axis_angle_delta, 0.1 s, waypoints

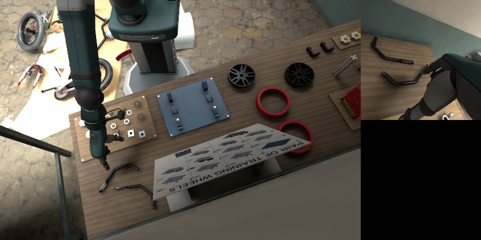R 681 10 64, 8 22 -97, 95 -32 0, 68, tips 15 -9 124, 15 104 124, 6 44 74. Base. Camera 820 313 825, -34 -9 -94, -5 100 -7

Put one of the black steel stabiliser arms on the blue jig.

position: 0.8 1.1 -1.2; rotation: -0.43 -0.41 0.81 0.2; gripper: 4.3; thumb: 0.0 1.9 -0.7; index: 0.0 -1.6 -0.4; middle: 0.0 0.0 0.1
